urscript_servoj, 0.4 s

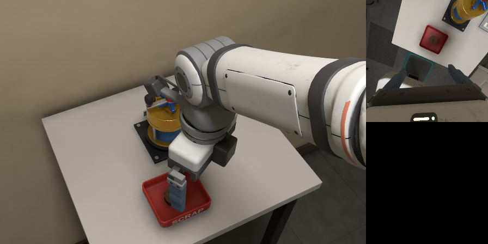R joints -3 -4 126 0 58 -27, 403 20 189, 0 0 -100, 51 -86 0, 110. Torso joints 368. Camera 92 220 763, 56 -30 -77, -44 -90 3
servoj([-0.0574, -0.0638, 2.2033, 0.0003, 1.0050, -0.4762])
rq_move(1)
set_torso([0.368])

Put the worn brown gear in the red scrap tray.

halt
